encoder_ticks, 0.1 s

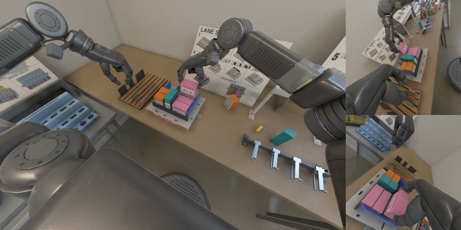R joints 94 -1 -77 69 99 -67 -21, 464 177 168, -2 0 -100, 2 100 0, 66, tips 15 6 124, 23 87 125, 6 87 125, -10 42 56, -22 42 51. L joints 78 107 -57 119 121 -71 -31, 305 400 207, 0 0 -100, -70 71 0, 16, tips 14 -31 124, 24 -62 125, 6 -62 125, -10 -40 66, -22 -39 60. Torso joints 270. Base. Head 29 52. Camera 85 40 499, 49 30 -82, 49 -87 -3
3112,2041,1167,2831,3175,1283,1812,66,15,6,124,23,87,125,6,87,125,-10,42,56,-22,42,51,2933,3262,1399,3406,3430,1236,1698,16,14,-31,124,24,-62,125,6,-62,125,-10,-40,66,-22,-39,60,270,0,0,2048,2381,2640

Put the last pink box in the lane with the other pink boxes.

3089,2045,1157,2839,3158,1301,1809,51,15,21,124,24,80,125,6,80,125,-10,42,56,-21,41,52,2933,3262,1399,3406,3430,1236,1697,16,15,-32,124,24,-62,125,6,-62,125,-10,-40,65,-21,-39,60,270,0,0,2048,2381,2640
